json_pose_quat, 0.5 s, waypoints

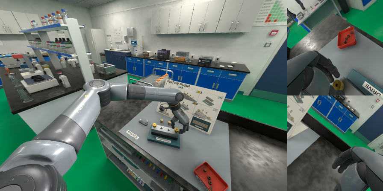R 489 -414 222, 0 1 -100, 98 -22 0, 56, tips 17 11 124, 27 83 125, 6 83 124, -16 83 121. L 568 7 115, 2 11 -99, 20 97 11, 28, tips 17 -25 124, 26 -69 125, 6 -69 125, -13 -40 66. Base. Camera 133 36 585, 78 34 -52, 40 -92 0
{"right": {"position": [0.489, -0.414, 0.222], "rotation": [0.005, -0.782, -0.624, -0.003], "gripper": 0.056, "thumb": [0.017, 0.011, 0.124], "index": [0.027, 0.083, 0.125], "middle": [0.006, 0.083, 0.124], "ring": [-0.016, 0.083, 0.121]}, "left": {"position": [0.568, 0.007, 0.115], "rotation": [0.006, 0.104, 0.993, 0.056], "gripper": 0.028, "thumb": [0.017, -0.025, 0.124], "index": [0.026, -0.069, 0.125], "middle": [0.006, -0.069, 0.125], "ring": [-0.013, -0.040, 0.066]}, "base": [0.000, 0.000, 0.000]}

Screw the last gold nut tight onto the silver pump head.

{"right": {"position": [0.489, -0.415, 0.222], "index": [0.027, 0.082, 0.125], "ring": [-0.015, 0.084, 0.121]}, "left": {"position": [0.570, 0.003, 0.118], "rotation": [-0.015, -0.299, 0.953, 0.043], "middle": [0.006, -0.068, 0.125]}}
